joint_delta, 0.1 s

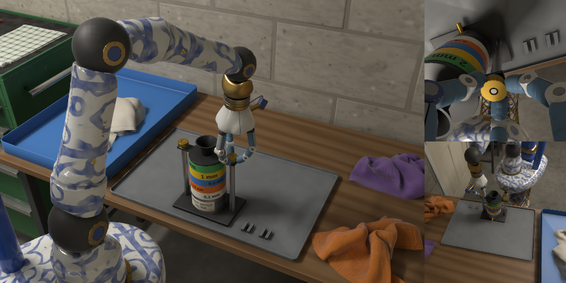R joints -17 15 -17 105 9 62 112, 471 36 196, -2 6 -100, -44 -90 -5, 22, tips 0 -19 147, 14 11 145, -14 13 146. Torso joints 498. Base. Camera -128 -690 912, 48 65 -58, 79 -61 -3

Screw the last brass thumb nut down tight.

R500500502501499500492487t500501500i502497500m500501500 B500500500
